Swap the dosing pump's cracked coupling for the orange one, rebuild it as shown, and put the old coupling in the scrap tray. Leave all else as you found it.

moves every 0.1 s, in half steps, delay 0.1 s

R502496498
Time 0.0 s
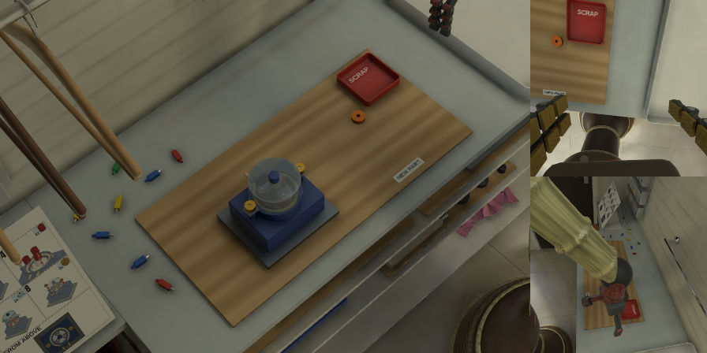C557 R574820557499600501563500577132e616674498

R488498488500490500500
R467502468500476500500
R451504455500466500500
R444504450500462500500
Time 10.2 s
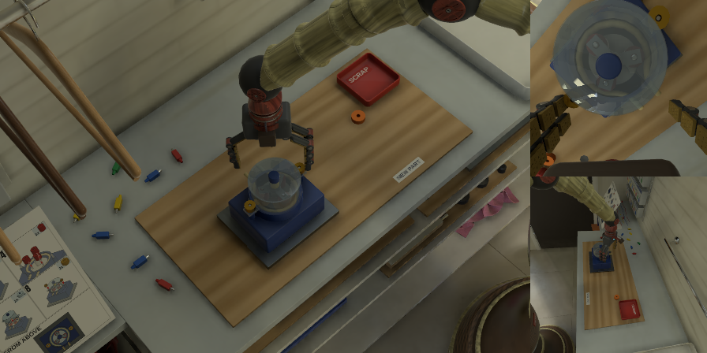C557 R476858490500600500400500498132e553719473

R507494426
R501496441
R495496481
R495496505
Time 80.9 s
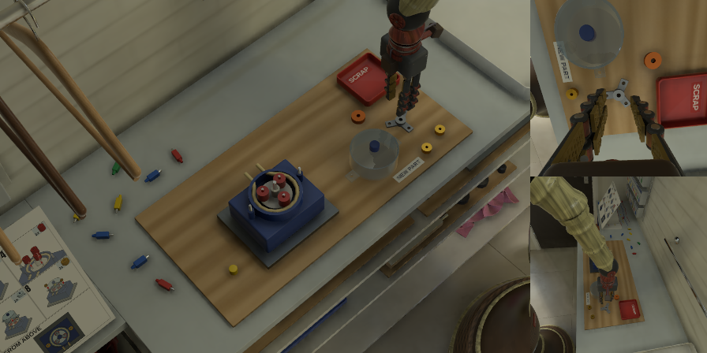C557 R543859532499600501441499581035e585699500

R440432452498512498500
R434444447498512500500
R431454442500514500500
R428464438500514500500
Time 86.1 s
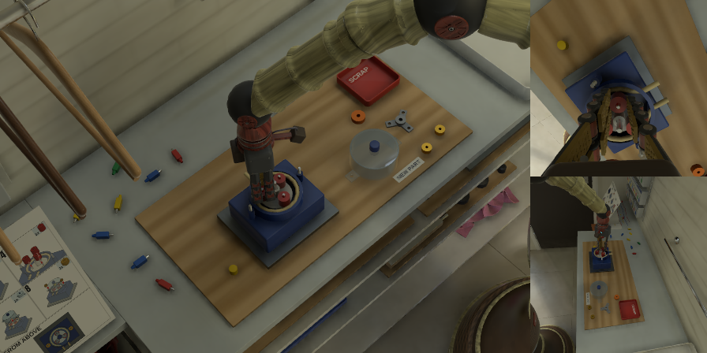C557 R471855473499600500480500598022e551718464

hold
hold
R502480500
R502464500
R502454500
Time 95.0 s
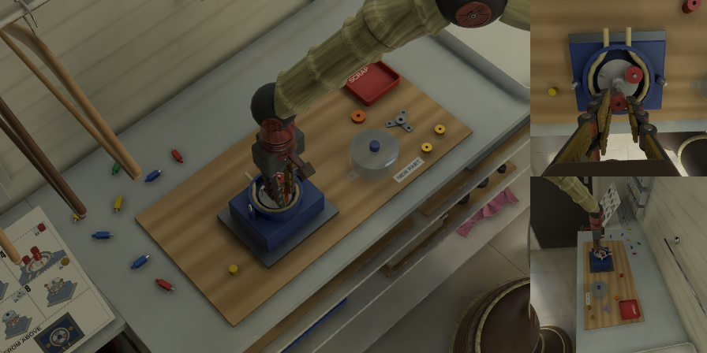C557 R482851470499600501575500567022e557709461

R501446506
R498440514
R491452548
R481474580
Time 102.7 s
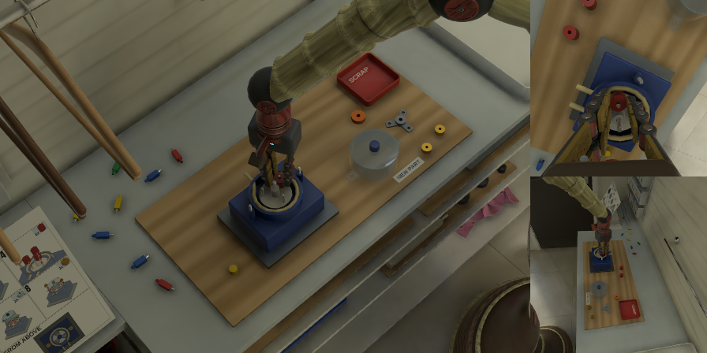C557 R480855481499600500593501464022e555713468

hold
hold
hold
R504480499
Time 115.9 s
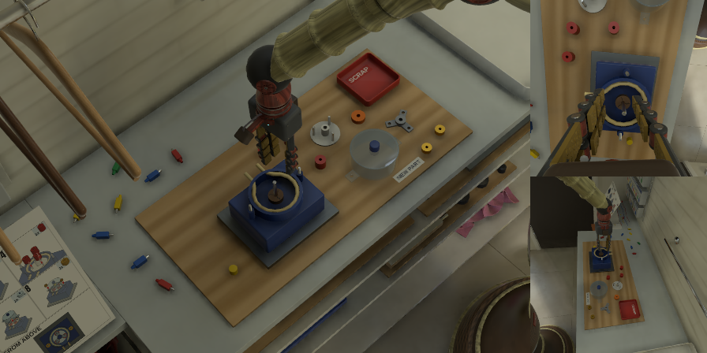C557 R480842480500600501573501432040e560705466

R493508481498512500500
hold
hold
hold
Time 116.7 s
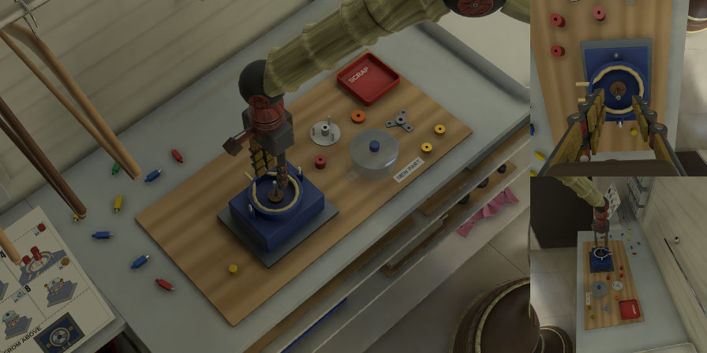C557 R477844475500600500566500425040e558707464

R504540501
R502542502
R504544499
R502542500
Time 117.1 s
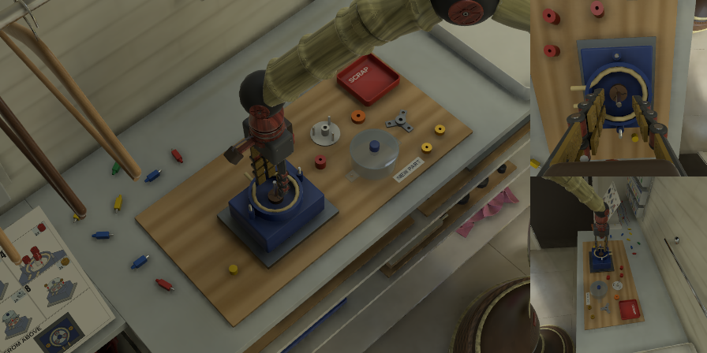C557 R477852475500600500566500425040e555712464

R504538499
R504532501
R504518501
hold
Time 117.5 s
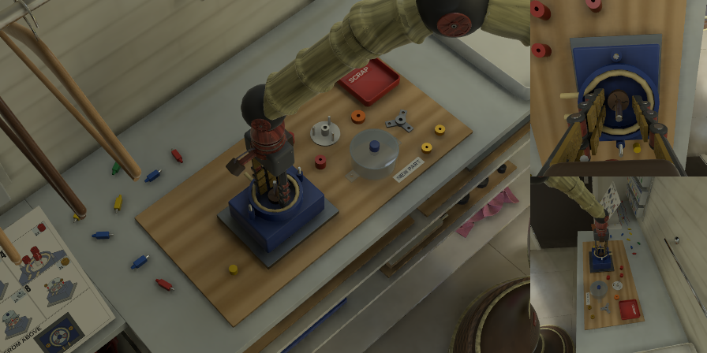C557 R477861475500600500566500425040e552718465

R502494500
hold
hold
hold
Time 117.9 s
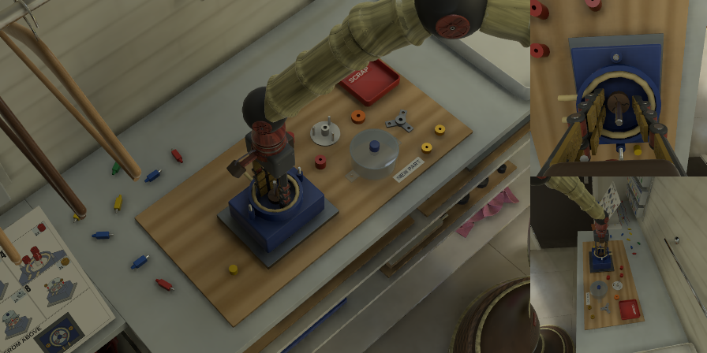C557 R477862475500600500566500425040e552718465

R502496500500500500484
hold
hold
hold
hold
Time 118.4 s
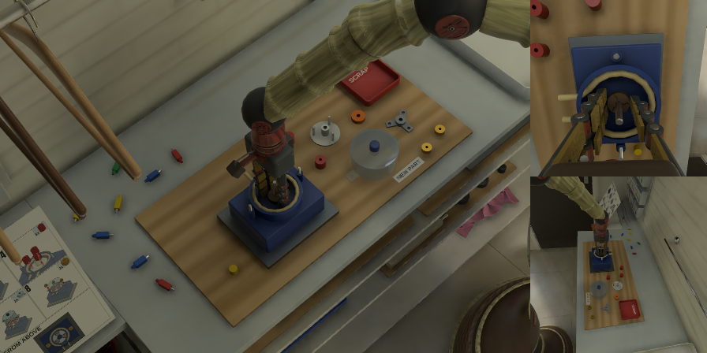C557 R477862475500600500566500425031e552719465

hold
hold
R504496501500500502492
hold
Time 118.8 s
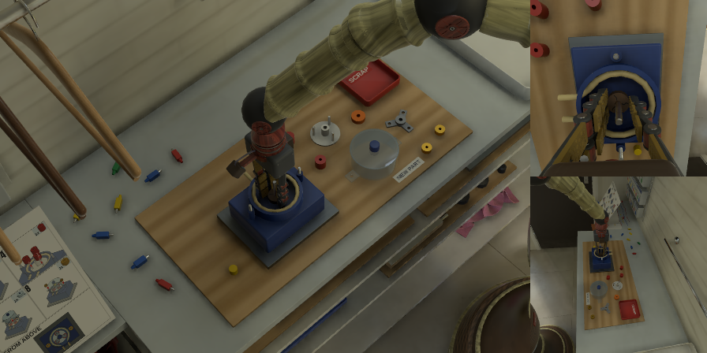C557 R477862475500600500566500425030e552719465

hold
hold
hold
hold
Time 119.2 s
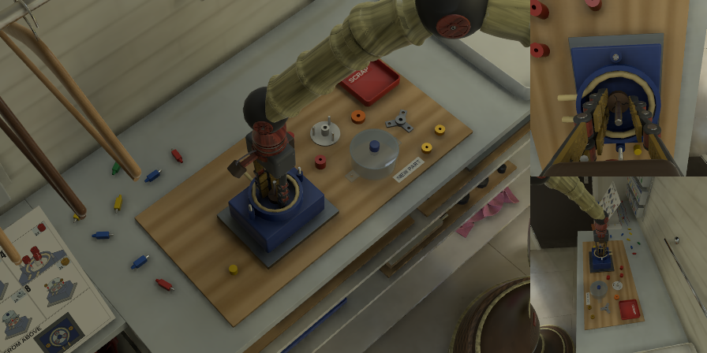C557 R477862475499600500566500425029e552718465

R502480500
R502462500
R502452500
R502454502
R502456502
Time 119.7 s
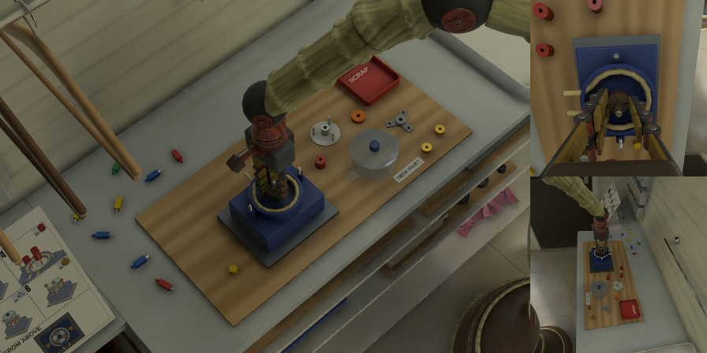C557 R477856475499600500566500425029e554714464

R502456500
R502452502
R507450505
R523460531500498500500
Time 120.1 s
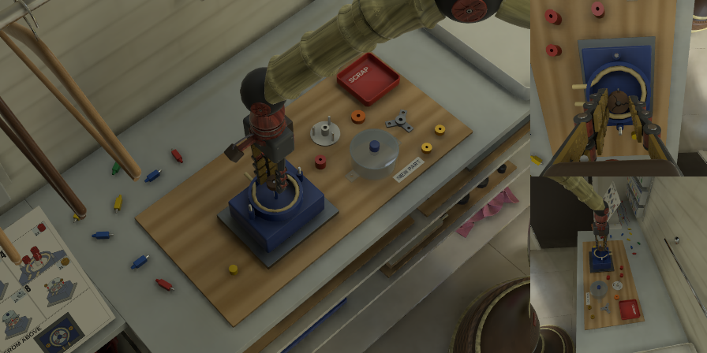C557 R477847475499600500566500425029e557709464

R541474559500496498500
R554494581500496498500
R558506588500496500500
R558516589500494500500
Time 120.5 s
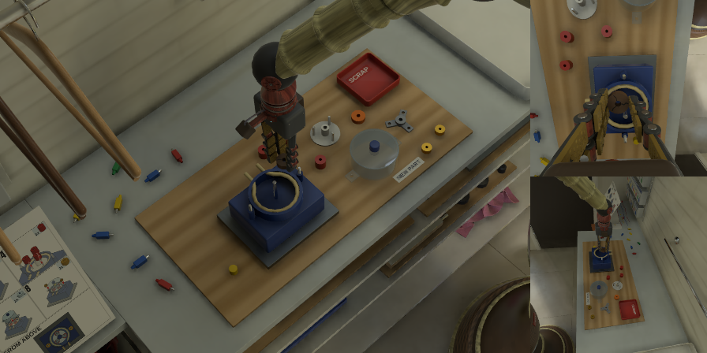C557 R484842486500600500567500426029e562703470

R557518587502494500500
R559522586502494500500
R559522586
R559524586500496500500
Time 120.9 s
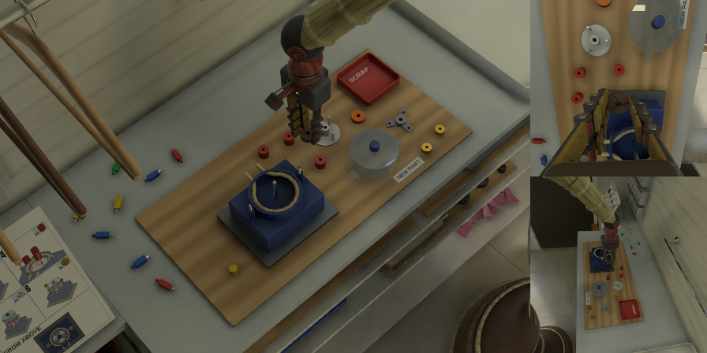C557 R496847504499600500570500429029e567702480

R558526589500494500500
R558526589502494500500
R557526587502496500500
R557528585502496500500
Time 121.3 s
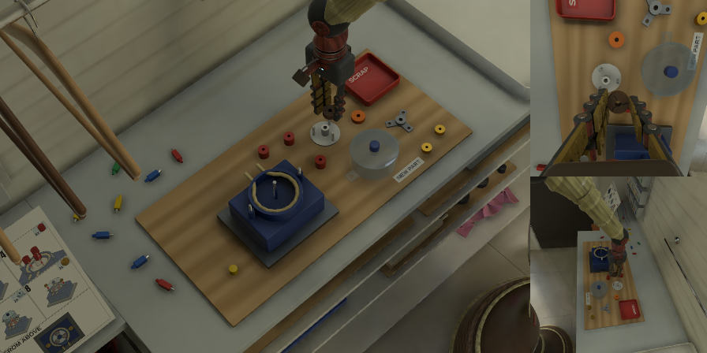C557 R508853523499600499573500432029e571705492

R557530585502494500500
R557530585502494500500
R555532585500496500500
R552532581500496500500
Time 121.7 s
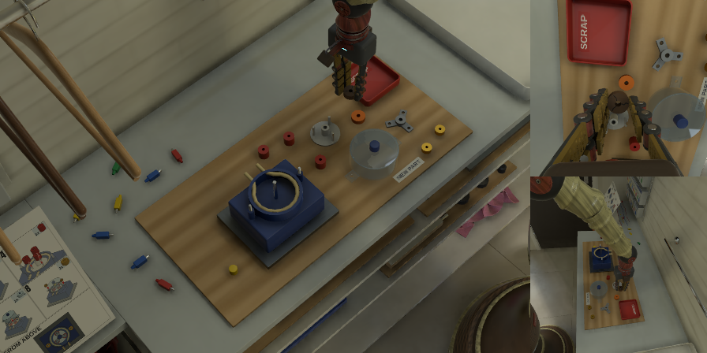C557 R520860542500600500575500434029e575709504

R550532576502496500500
R539526561502496500500
R530520540502496500500
R515508520
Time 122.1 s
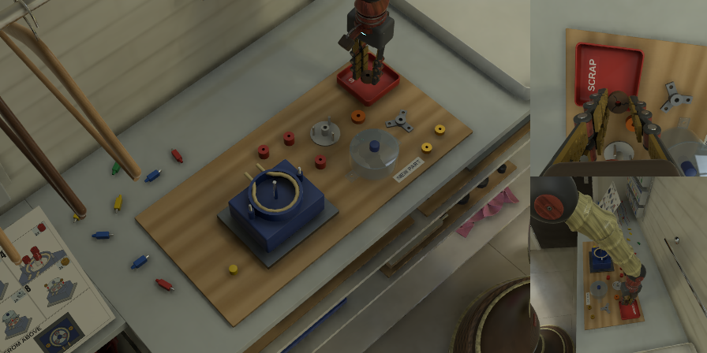C557 R530868558500600499577500436029e579716514

hold
hold
hold
hold
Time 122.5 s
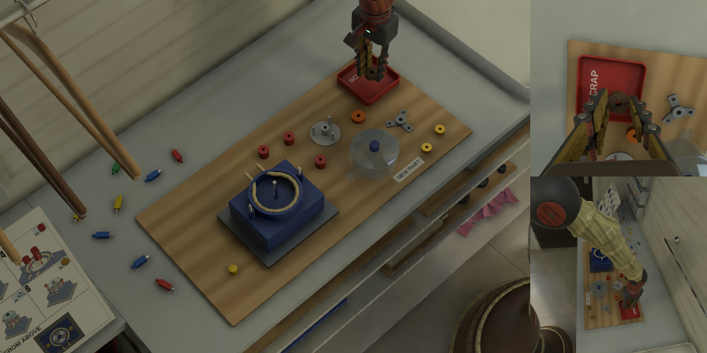C557 R532869560500600500578500437029e579717516

hold
R501512506
R499528510
R499538508
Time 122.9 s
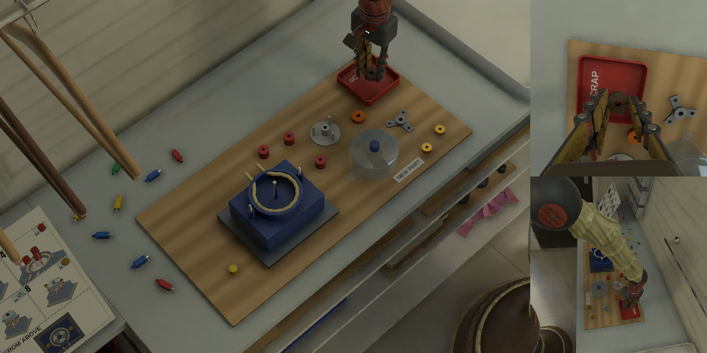C557 R532871561500600500578500437029e579718516

R498536502
R502526498
R504514497
R502502500
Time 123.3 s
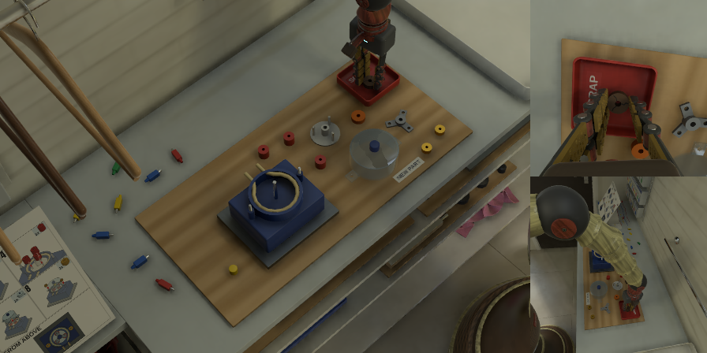C557 R531879562500600500578500437029e577724519

hold
R502498500
hold
hold
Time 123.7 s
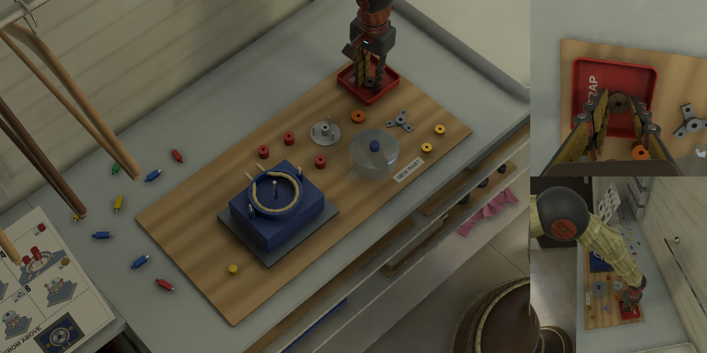C557 R531879562500600500578500437029e577725519

R502496500
R502496500500500500511
hold
hold
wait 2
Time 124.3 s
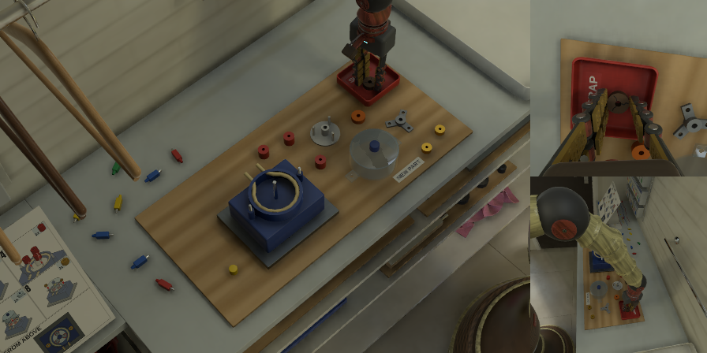C557 R531879562500600500578500437034e577725519

hold
hold
hold
R501470496
R498448488
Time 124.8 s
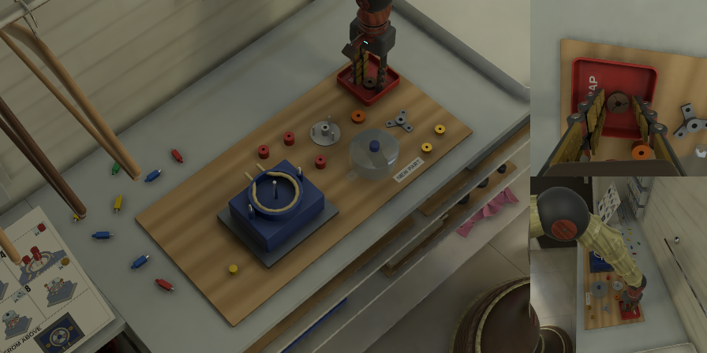C557 R531879562500600500578500437040e577725519

R486452460
R479476426
R473494413
R474502417
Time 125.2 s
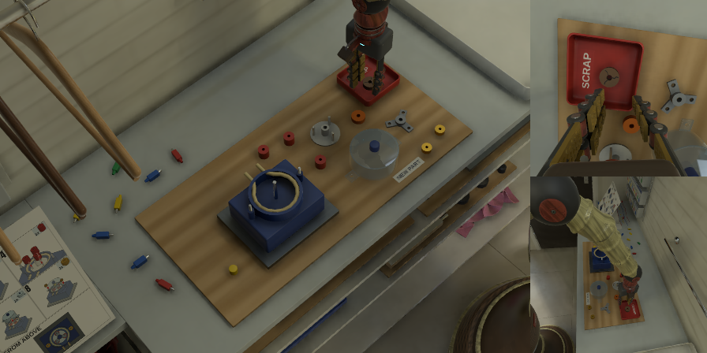C557 R528871551500600500578500437040e576718513

R480510434
R487510455
R495506479
hold
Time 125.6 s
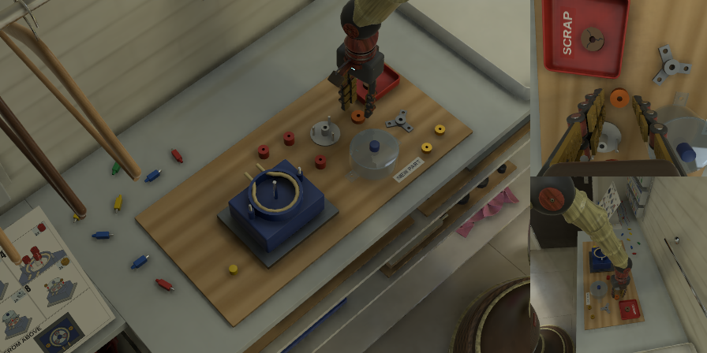C557 R523874538500600500578500437040e572717505

R502496500
hold
R502498500
R502508500
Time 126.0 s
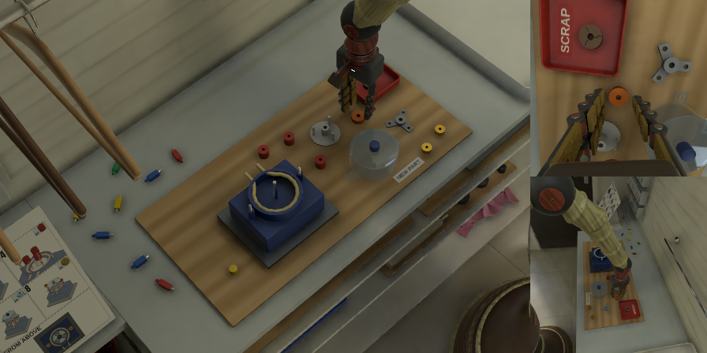C557 R523874538500600500578500437040e571717505

R502520502
R504526501
R504526499
R504514499
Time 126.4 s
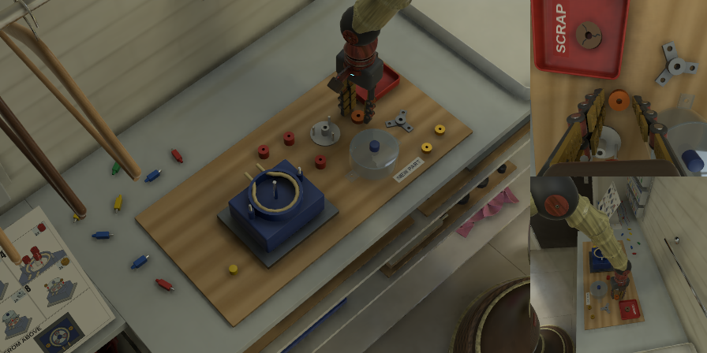C557 R523879538500600500578500437040e570721506

hold
hold
hold
R502496500500500500484
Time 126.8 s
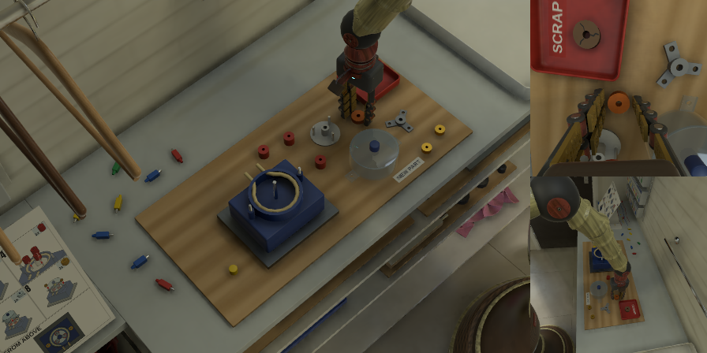C557 R523880538500600500578500437040e570722506

hold
hold
hold
hold
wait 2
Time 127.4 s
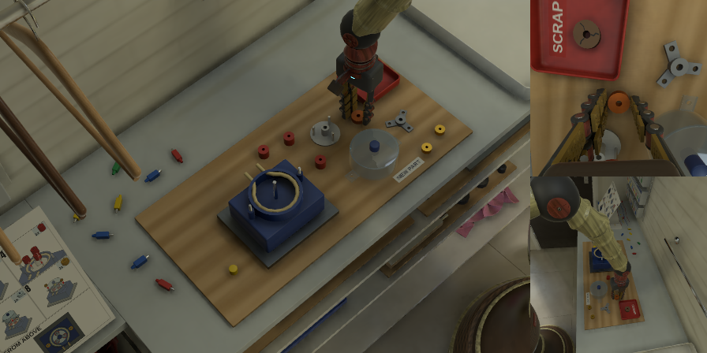C557 R523880538500600500578500437030e570722506

hold
R502498500500500502492
hold
R504498499500500500500
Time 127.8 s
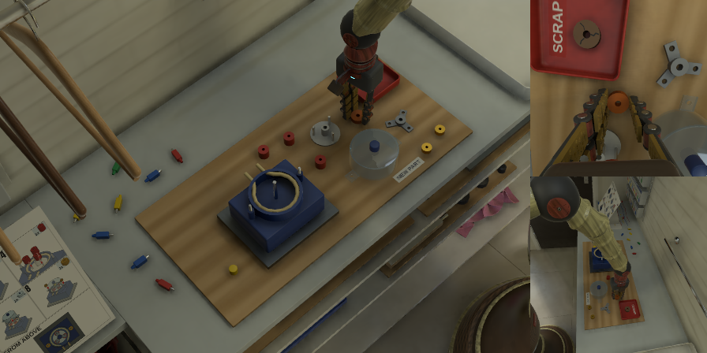C557 R523880538500600500578500437029e570722506

R504498499500500500504
hold
hold
hold
hold
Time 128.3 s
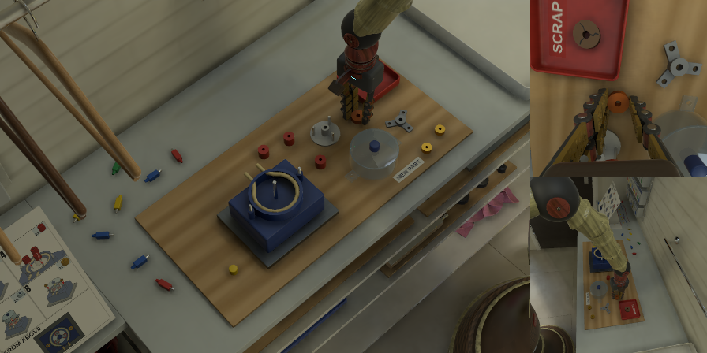C557 R523880538500600500578501437029e570722506

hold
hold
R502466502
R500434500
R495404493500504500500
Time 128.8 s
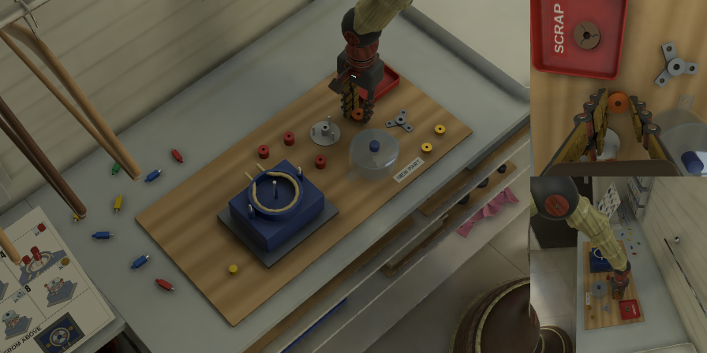C557 R523876538499600500578501437029e570721506

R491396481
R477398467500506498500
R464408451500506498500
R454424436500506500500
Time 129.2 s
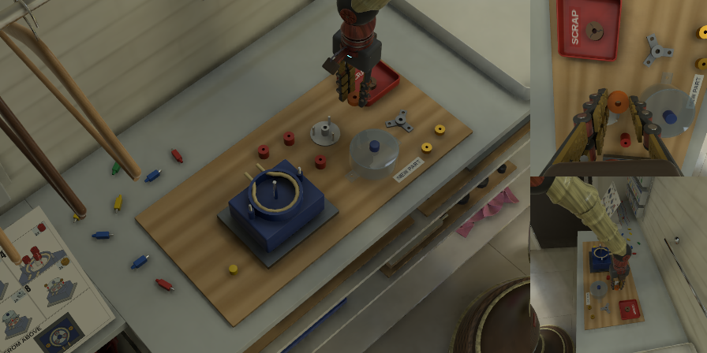C557 R520856533500600501575501434030e575706499

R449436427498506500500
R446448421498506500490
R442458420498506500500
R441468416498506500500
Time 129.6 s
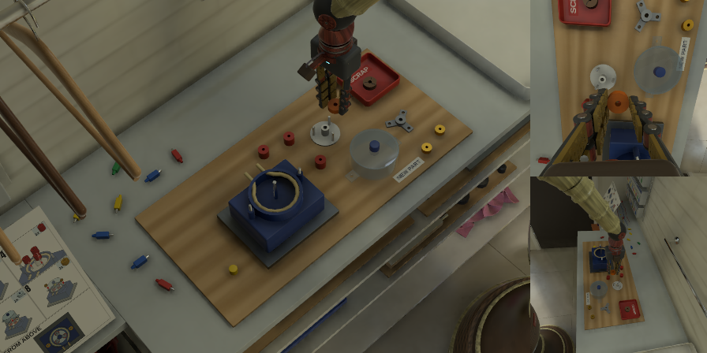C557 R508844517500600501573501431029e574698488

R440474412498506500500
R438480412500506500500
R440486412500506500500
R440494412498506502500
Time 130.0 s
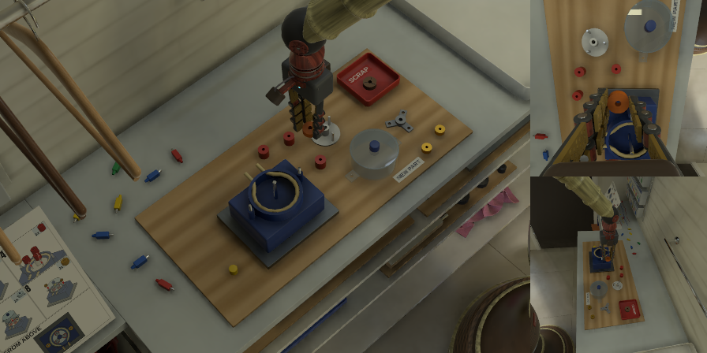C557 R494839498501600501569500428029e569698477

R440496412498504502500
R443502415498504502504
R448508425500506502500
R466518448
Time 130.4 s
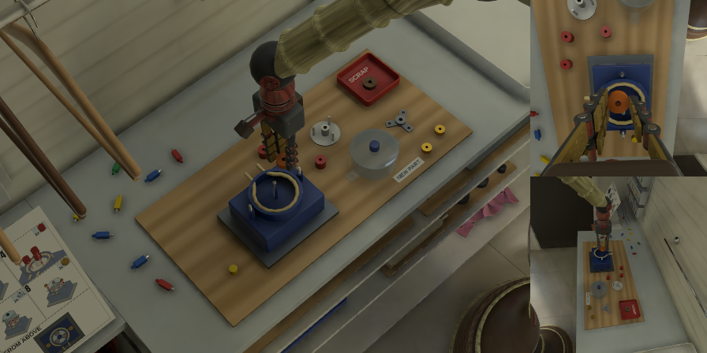C557 R481840480500600500567500426029e562703467

R484524474
R499518494
hold
Re484506504
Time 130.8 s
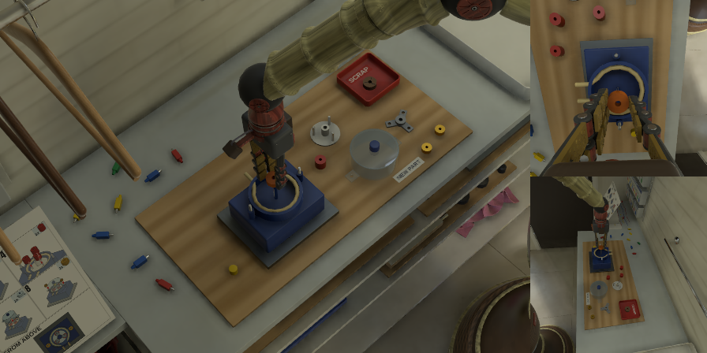C557 R477845475500600501566501425029e558708464

hold
hold
hold
hold
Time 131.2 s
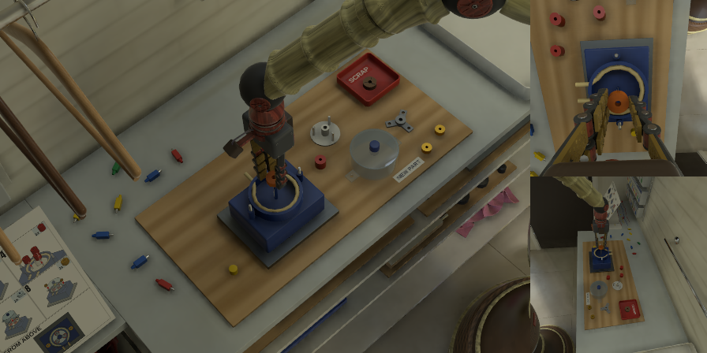C557 R477844475500600501566501425029e558707464

hold
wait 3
R504494501
hold
hold
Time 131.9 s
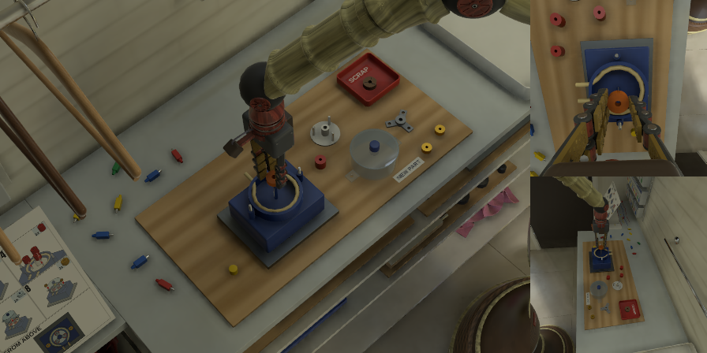C557 R477844475500600501566501425029e558707464

hold
R502498500
R502500500
R504504497
R504506499
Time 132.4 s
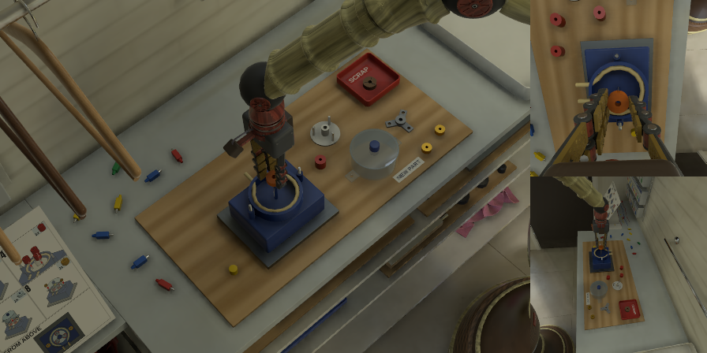C557 R477845475500600501566501425029e558707464

R504506499
R502506500
R502506500
R504508501
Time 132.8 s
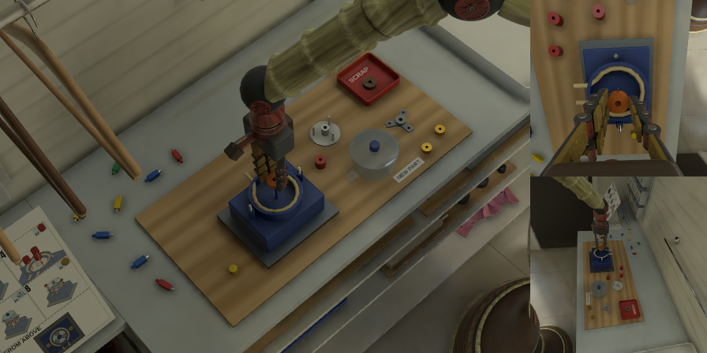C557 R477847474500600501566501425029e557708464

R504508501
R504508499
R502506500
R502508500
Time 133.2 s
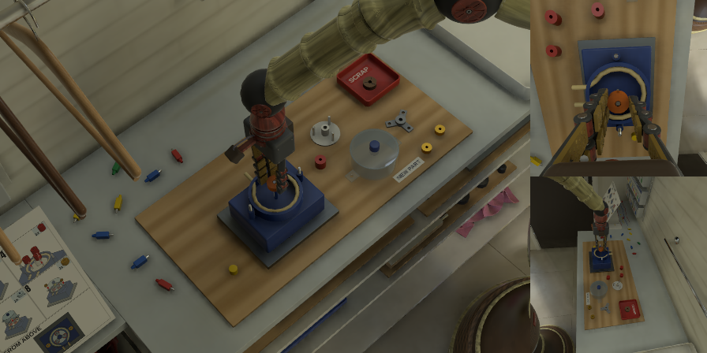C557 R477849475500600500566501425029e556710464

R504508499
R504508501
R502506502
R504506499
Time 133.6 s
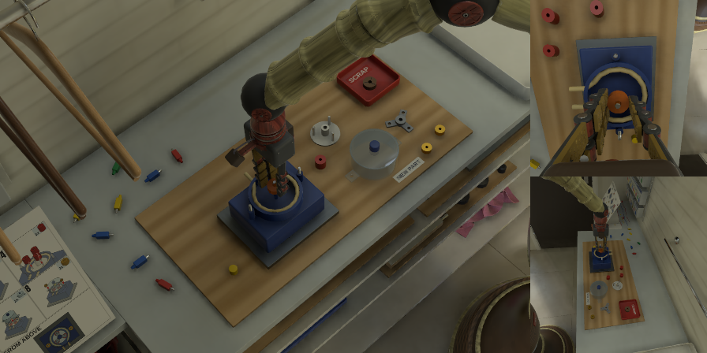C557 R477852475500600501566501425029e556711464

R504506499
R504508499
R502508500
R502508500
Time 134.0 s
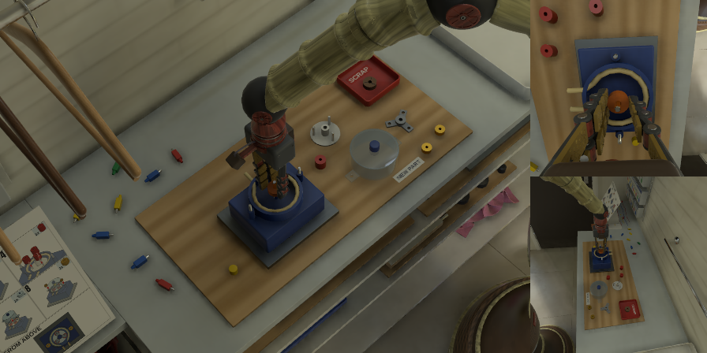C557 R477854474500600501566501425029e555713464

R502506502
R504506501
R504506499
R504508499
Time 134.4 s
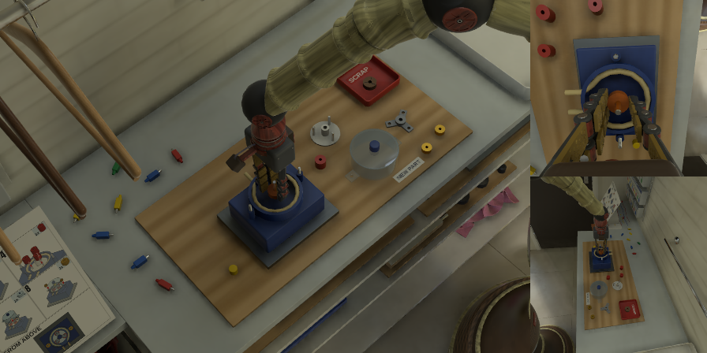C557 R477856475500600501566501425029e554714464

R502508500
R502508500
R504506499
R504506501
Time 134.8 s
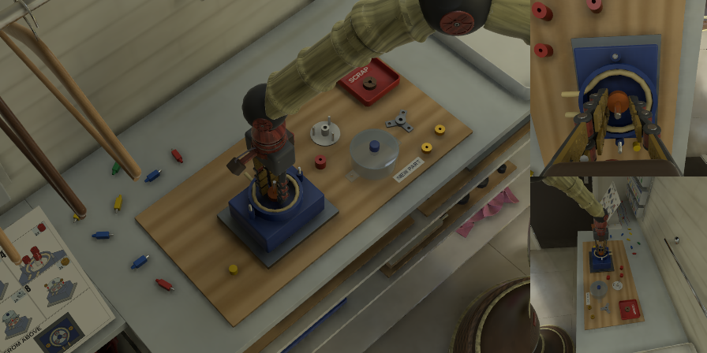C557 R477859474500600501566501425029e553716464

R504508501
R504508499
R502506500
R502502500
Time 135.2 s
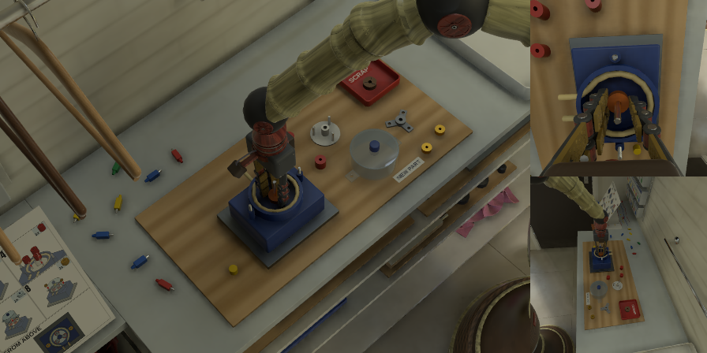C557 R477861475500600501566501425029e552718464

R504496499
hold
hold
hold
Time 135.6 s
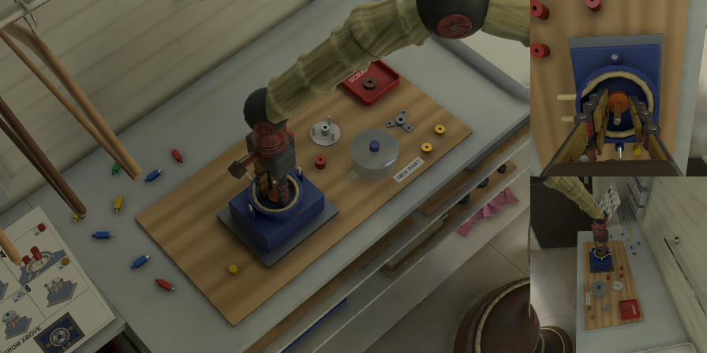C557 R477861474499600501566501425029e552718464

hold
hold
R502496502498500500511
hold
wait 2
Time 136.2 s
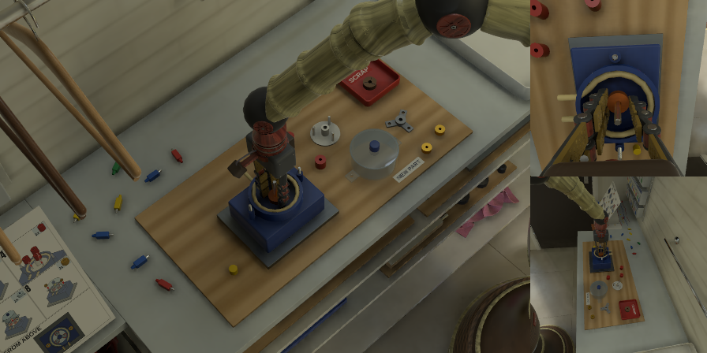C557 R477861475499600500566500425029e552718465

hold
hold
hold
hold
R504468499500500500487
